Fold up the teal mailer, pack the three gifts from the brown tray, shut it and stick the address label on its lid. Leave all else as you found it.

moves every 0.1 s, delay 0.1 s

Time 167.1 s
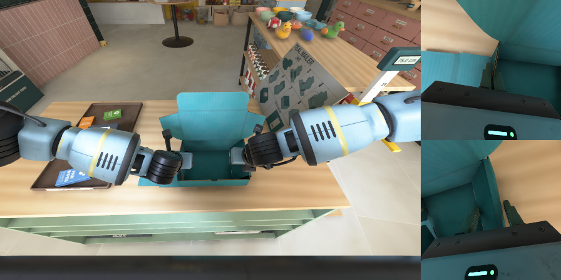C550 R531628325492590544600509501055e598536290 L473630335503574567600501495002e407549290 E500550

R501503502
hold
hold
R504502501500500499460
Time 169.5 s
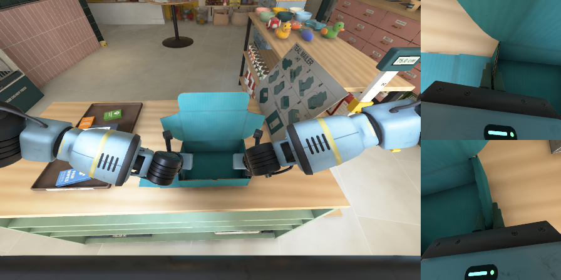C550 R535631326499587548600500501009e598540290 L473630335503574567600500495002e407550290 E500550

R500509502501501500497 L497506503505498502528
L497503503
L497499503
L498489496503497501500
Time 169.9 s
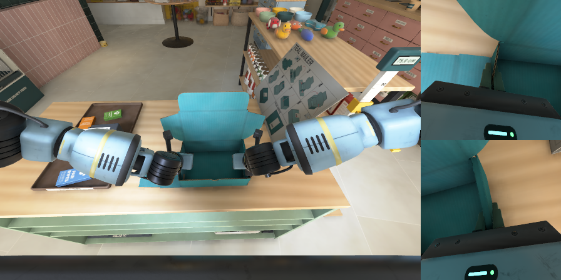C550 R535631326499587548600500501009e598540290 L473630335503574567600501495002e407550290 E500550

R501508501502502500508 L500476486499496501500
R502510501 L502469480495497500500
R501512501 L499471480491498498500
R501514501 L496475484489499496500
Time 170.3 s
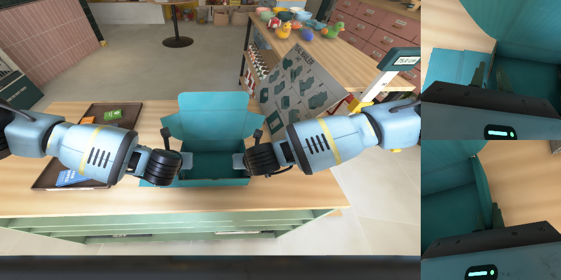C550 R535631326500587549600500500009e598540290 L474621327501578562600500499030e404542290 E500550

R501516501 L495480487489499496500
L497486492491499497500
R501517500 L499493497495500498500
hold
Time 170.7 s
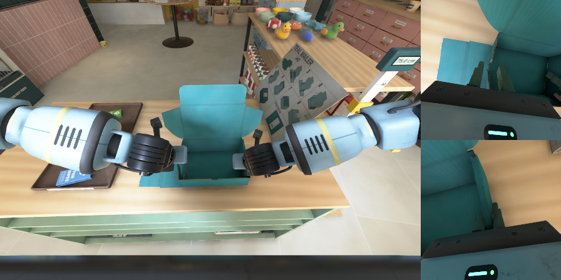C550 R535632326500587549600500500010e598541290 L472612322505586551600494500030e399537287 E500550

hold
hold
hold
R501516501
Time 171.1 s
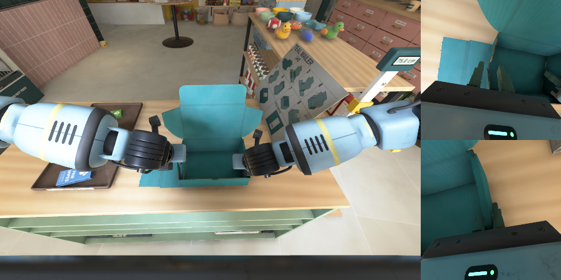C550 R535632326500587549600500500010e598541290 L472612322506586551600494500030e399537287 E500550

L500502503
hold
hold
L500501502
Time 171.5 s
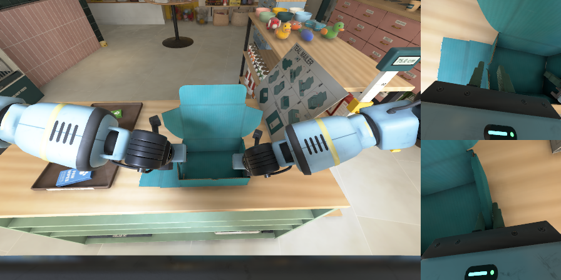C550 R535632326500587549600500500010e598541290 L472612322506586551600494500030e399537287 E500550

hold
hold
hold
L497501502498500499525
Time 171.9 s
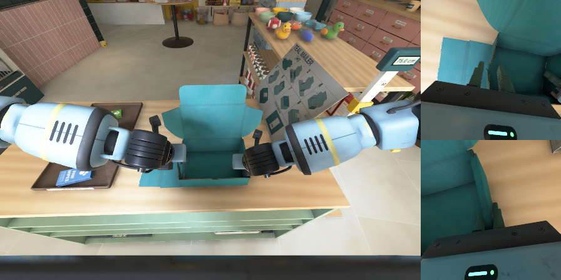C550 R535632326500587549600500500010e598541290 L472612322506586551600494500030e399537287 E500550

L484502501493499495500
L470502500489498491500
L462502499487498488500
L462503499486498488500e459498465
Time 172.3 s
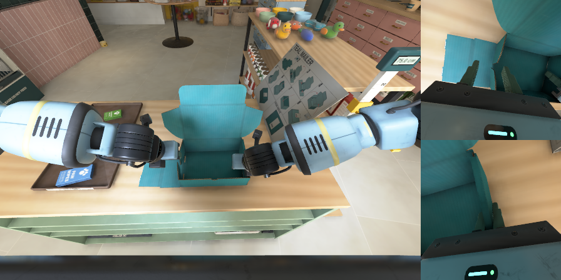C550 R535632326500587549600500500010e598541290 L464613322513590541599484503055e385537277 E500550

L462503499486498488500e466499466
L462503499486499488500
R501514501501500503500 L459505497486500487500
R501512501501500506500 L457508496487501487500
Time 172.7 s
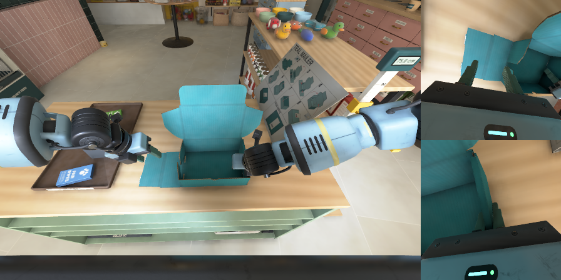C550 R535632326500587549600500500010e598541290 L449613321528593525595469509055e374537266 E500550

R502511501501500508500 L456510495487502487500
R501509501501500509500 L458513494487502488500
R501508501501501508500 L471525496490502490500
R501506501501501507500 L487536498494502493500
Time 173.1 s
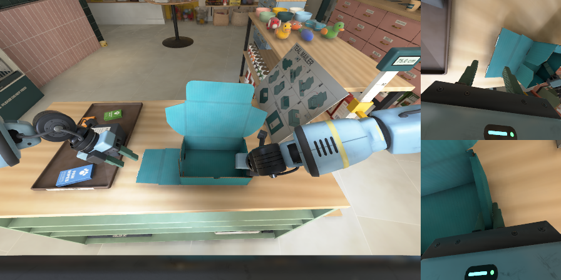C550 R536632326491587549599511500010e604542288 L430617318547588507587453515055e366543253 E500550

R501506501501501505500 L509529499497501496500e507510512
L525511501498499496500
R500507501502500498500 L527494502498497493500
R500507501502500494500 L521486502497496490500
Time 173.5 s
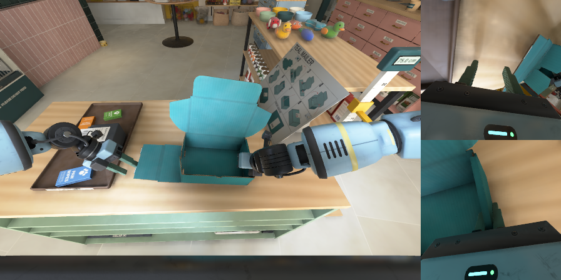C550 R536632326485586548599517500010e607543285 L432627317555584502582446518055e368547257 E500550

R498507500502500492500 L524486503497496487500
R498507500502500493500 L526490504497496487500
R499507500502500493500 L527492506497496489500
R499507500502500493500e485500507 L529492507497497491500
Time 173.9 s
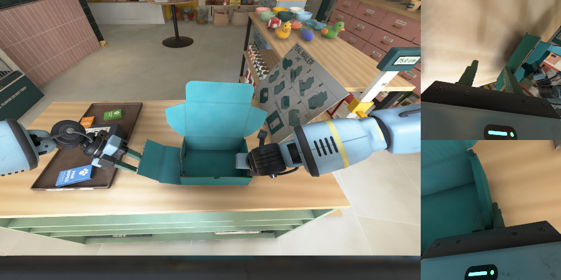C550 R536632326495587549600506500010e602542288 L441622318568573502571434525055e369550257 E500550

L531492507498498494500
L533493508499499497500e512498517
L533494506e513496518
L533496505e513497517
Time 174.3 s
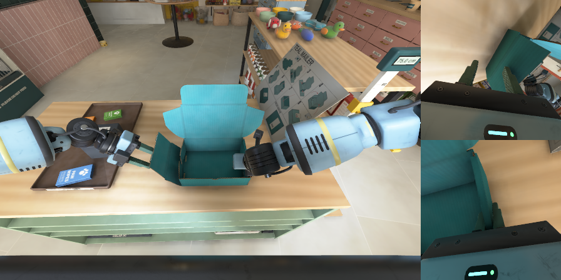C550 R536632326500587549600500499010e598540290 L456618322575566502563428529055e374551265 E500550

L533499502e514499517
L533501501501500501500e516498518
L532505501501501504500e519493521
L529509500502502507500e522488523
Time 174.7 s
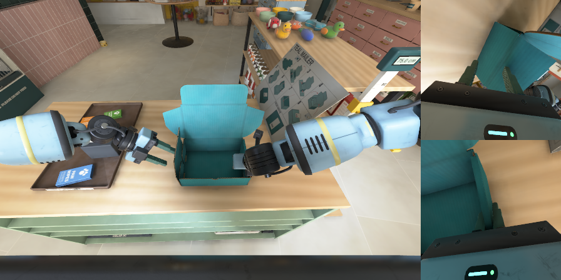C550 R536632326500587548600500499010e598540290 L469617323575567503563428529055e379550271 E500550

L520510500506502512500e522479521
L513509499509502516500e522469519
L506509500509502517500
L502510500509502517500e525470516
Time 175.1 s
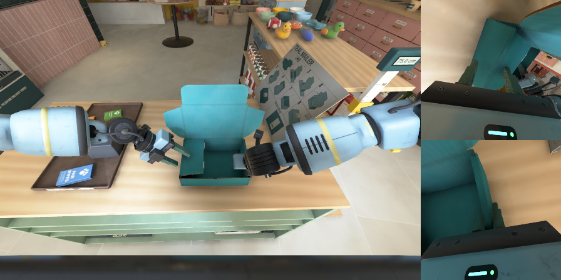C550 R536632326500587549600500499010e598540290 L477620323563577508575437522055e388542279 E500550

L501511500510502518500e524480514
L502514500510503518500e522493513
L503518500509503519500e520508513
L504522500509503520500e521515514
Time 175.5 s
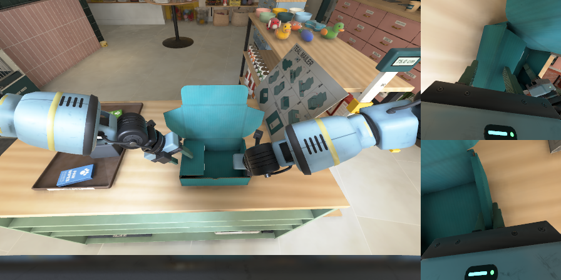C550 R536632327501587548600500499010e598540291 L478619325542588522589455510055e397532285 E500550

L505527501509502521500e530514518
L505532501508501521500
R501502502500500500500 L500502502497500497500
hold
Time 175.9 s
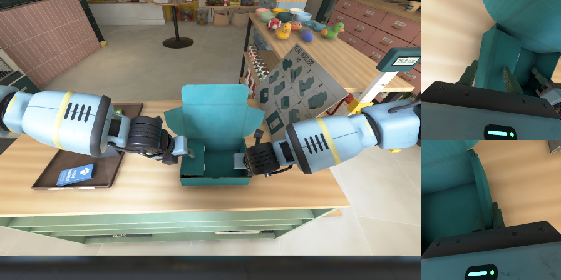C550 R537632327501587549600500499010e598540291 L479618326526590534596471503055e401532288 E500550

L498503505
hold
hold
hold
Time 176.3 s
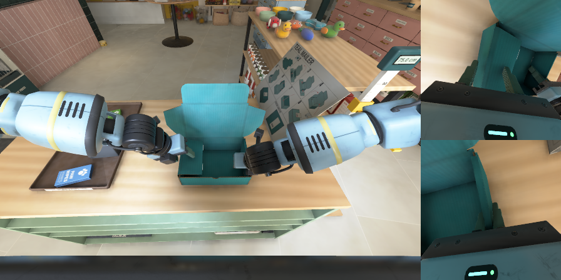C550 R536631326501588548600500499010e598540290 L479618325534590529593463505055e397533285 E500550

hold
hold
hold
L500500501496499495500
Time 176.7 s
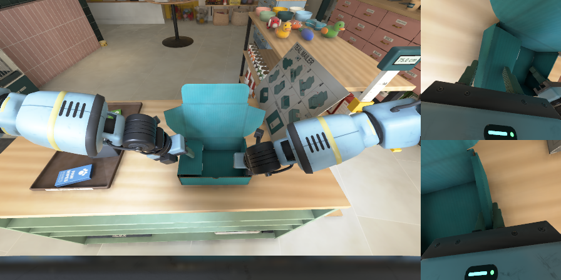C550 R536631326501588548600500499009e598540289 L479618325533590529593464505055e397533285 E500550

R499503501 L501499501491498489500
R499504501 L501499502490498486500
L502499502490498486500
R499505501 L502499502490498486500
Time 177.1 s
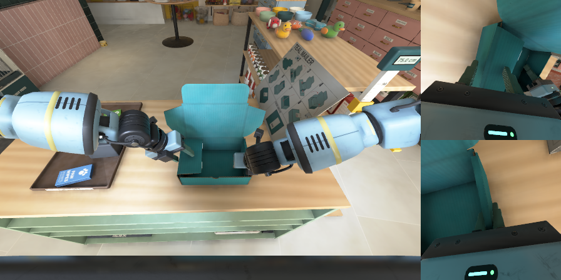C550 R537632326501588548600500499009e598540290 L479618325545587521587453511055e393535283 E500550

L502499502490498486500
R499506501 L501499501490499486500
R499507501 L502499500491500486500
L501500500495500491500
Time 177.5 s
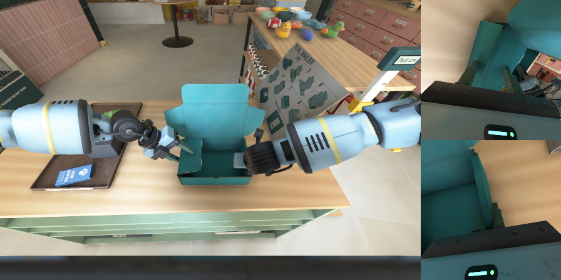C550 R537632326501588548600499499010e598540290 L479617325562578509575438521055e388545279 E500550

hold
hold
hold
hold
L501502500
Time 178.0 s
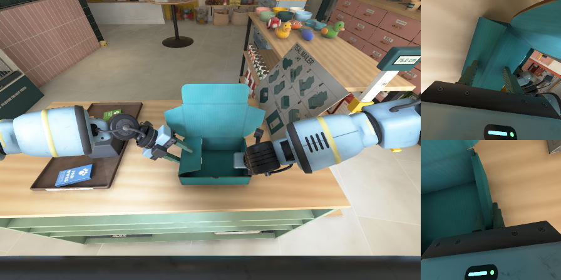C550 R536632326501588548600499499010e598540290 L479616325568573506570433524055e386549278 E500550

L501502499
hold
hold
hold
L501505500503501506500
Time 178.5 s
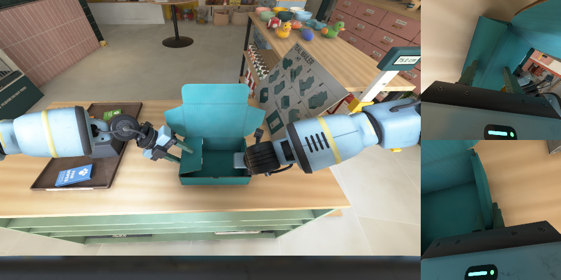C550 R536632326501588548600499499010e598540290 L480617325568573506570433524055e386549278 E500550

L501508500506502513500e514476512
L502509501507502515500e519471515
L502509501508502515500
L501510501508502515500
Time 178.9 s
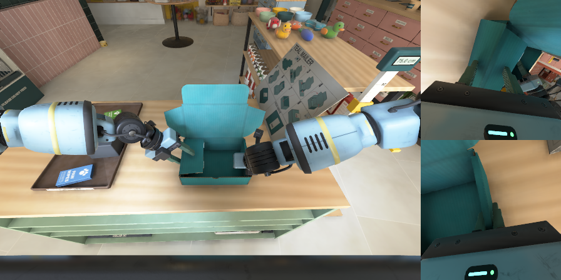C550 R536632327501588548600499499010e598540290 L480619325557581511580442517055e391542282 E500550

L501508502508502514500
L501508502509502514500e519489510
L501507502509503515500e517498509
L501507502508502514500e518501509
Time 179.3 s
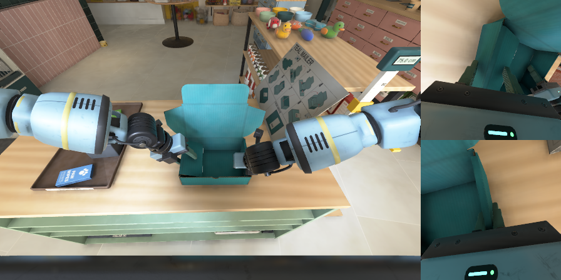C550 R536632326501588548600499499010e598540290 L481623325536591522592461507055e402534288 E500550

L501507502508502512500e517498508
L500505502505501508500e514498506
L500503501502500504500
L499502501501500502500
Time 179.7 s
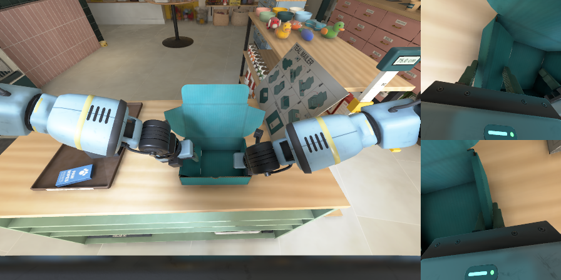C550 R536632327501588548600499499010e598540290 L481625325524593529597474502055e406534290 E500550

hold
hold
L500501501
L500502501500500501500
